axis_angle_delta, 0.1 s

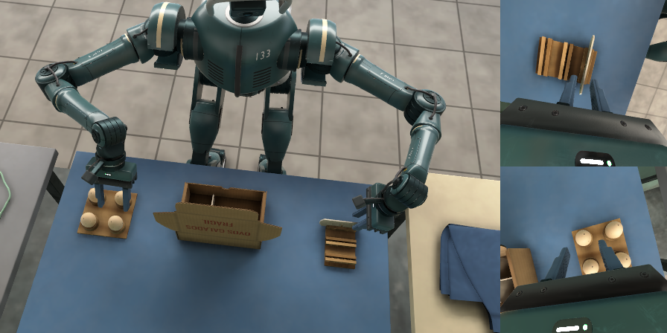R 525 -270 89, 49 -2 -87, -4 -100 0, 55. L 486 355 69, 1 -32 -95, -100 0 -1, 26. Base. Camera 959 85 1189, -47 -2 -88, -11 99 4

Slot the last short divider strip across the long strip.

left position: 0.0 -0.4 -1.5; rotation: -0.59 -0.30 0.74 0.1
base: 0.0 0.0 0.0
